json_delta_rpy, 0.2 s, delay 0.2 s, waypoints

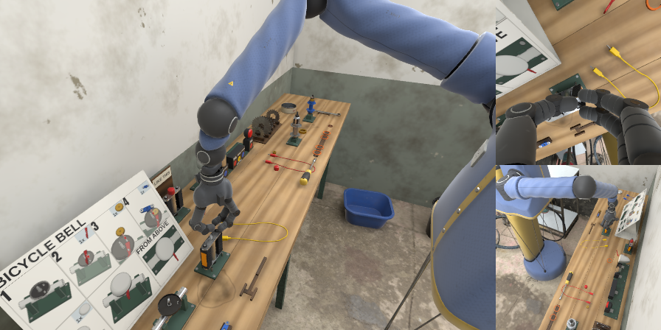R 703 100 114, 0 0 -100, -46 -89 0, 0, tips 0 -12 160, 15 9 160, -15 12 161. Base. Camera 333 610 736, 39 -75 -54, -88 -47 2

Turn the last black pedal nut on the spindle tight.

{"arm": {"position": {"x": -4.3, "y": -4.6, "z": 0.0}, "rotation": {"roll": 0.0, "pitch": 0.2, "yaw": -32.0}, "thumb": {"thumb_x": 0.0, "thumb_y": 5.2, "thumb_z": -4.5}, "index": {"index_x": 0.0, "index_y": -2.9, "index_z": -2.5}, "middle": {"middle_x": 0.0, "middle_y": -6.0, "middle_z": -4.1}}, "base": {"forward": 0.0, "left": 0.1, "turn_left": 0.0}}
